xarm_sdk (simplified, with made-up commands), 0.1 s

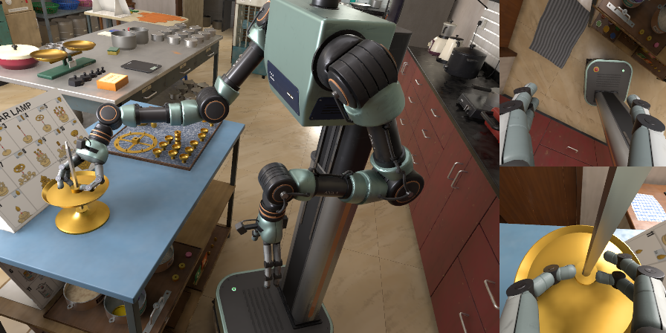R 672 -87 897, 43 63 -65, 87 -48 11, 31, tips 0 -17 130, 12 38 146, -12 23 131. L 203 237 875, 0 0 -100, -1 -100 0, 126, tips 0 75 145, 12 -74 147, -12 -74 147. Base. Camera 456 764 1526, -28 -79 -55, -96 27 10
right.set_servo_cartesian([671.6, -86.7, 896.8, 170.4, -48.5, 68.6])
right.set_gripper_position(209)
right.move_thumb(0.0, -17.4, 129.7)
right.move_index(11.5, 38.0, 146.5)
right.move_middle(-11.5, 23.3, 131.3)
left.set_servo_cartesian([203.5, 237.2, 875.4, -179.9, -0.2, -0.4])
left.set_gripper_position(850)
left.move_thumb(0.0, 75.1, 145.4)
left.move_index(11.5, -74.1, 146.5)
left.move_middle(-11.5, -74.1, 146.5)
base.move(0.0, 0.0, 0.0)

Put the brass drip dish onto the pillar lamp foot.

right.set_servo_cartesian([671.3, -87.1, 857.2, 170.2, -48.4, 68.6])
right.set_gripper_position(107)
right.move_thumb(0.0, -4.7, 121.0)
right.move_index(11.5, 38.0, 146.6)
right.move_middle(-11.5, 5.8, 123.8)
left.set_servo_cartesian([203.5, 237.3, 875.4, -179.9, -0.2, -0.4])
base.move(0.0, -0.1, 0.0)
